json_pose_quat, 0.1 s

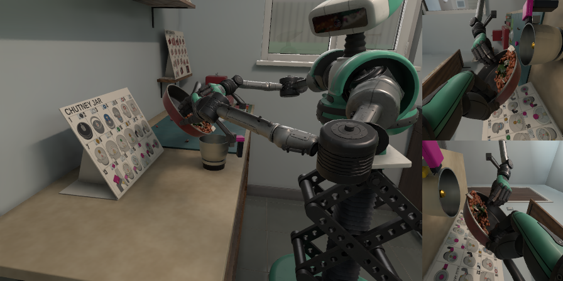R 568 -82 1004, 77 37 -52, -21 92 33, 0, tips 16 41 124, 21 53 126, 5 53 125, -13 55 121, -27 53 108. L 569 126 1004, 78 -33 -53, 20 94 -29, 0, tips 15 -40 124, 21 -52 126, 2 -52 125, -12 -55 120, -27 -58 109. Base. Camera 333 1005 1244, 16 -94 -32, -98 -17 3
{"right": {"position": [0.568, -0.082, 1.004], "rotation": [0.444, -0.019, 0.873, 0.201], "gripper": 0.000, "thumb": [0.016, 0.041, 0.124], "index": [0.021, 0.053, 0.126], "middle": [0.005, 0.053, 0.125], "ring": [-0.013, 0.055, 0.121], "little": [-0.027, 0.053, 0.108]}, "left": {"position": [0.569, 0.126, 1.004], "rotation": [0.451, 0.020, 0.874, -0.177], "gripper": 0.000, "thumb": [0.015, -0.040, 0.124], "index": [0.021, -0.052, 0.126], "middle": [0.002, -0.052, 0.125], "ring": [-0.012, -0.055, 0.120], "little": [-0.027, -0.058, 0.109]}, "base": [0.000, 0.000, 0.000]}

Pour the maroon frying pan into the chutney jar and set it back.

{"right": {"position": [0.567, -0.121, 1.005], "rotation": [0.446, -0.017, 0.872, 0.200], "thumb": [0.020, 0.078, 0.103], "index": [0.019, 0.031, 0.115], "middle": [0.005, 0.043, 0.120], "ring": [-0.012, 0.051, 0.119]}, "left": {"position": [0.569, 0.087, 1.004], "rotation": [0.453, 0.020, 0.873, -0.181], "thumb": [0.020, -0.075, 0.104], "index": [0.019, -0.030, 0.114], "middle": [0.004, -0.042, 0.119], "ring": [-0.012, -0.054, 0.120]}, "base": [0.000, 0.002, -0.002]}
